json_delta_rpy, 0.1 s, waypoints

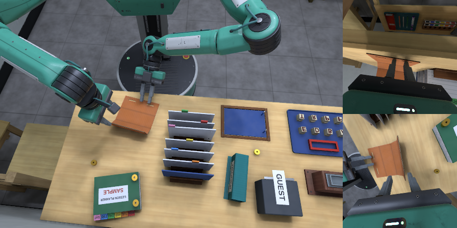R 628 -104 129, -4 15 -99, 95 -31 -8, 44. L 511 -3 19, 74 -23 -63, 29 96 0, 22. Base. Camera 919 107 768, -41 -1 -91, 2 100 -2

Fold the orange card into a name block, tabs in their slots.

{"right": {"position": {"x": 18.0, "y": 24.0, "z": -16.6}, "rotation": {"roll": 10.7, "pitch": 1.1, "yaw": -1.4}, "grip": 0.32}, "left": {"position": {"x": 3.6, "y": -1.9, "z": -3.3}, "rotation": {"roll": -0.2, "pitch": 0.6, "yaw": 0.7}}, "base": {"forward": -0.2, "left": 0.6, "turn_left": -0.1}}
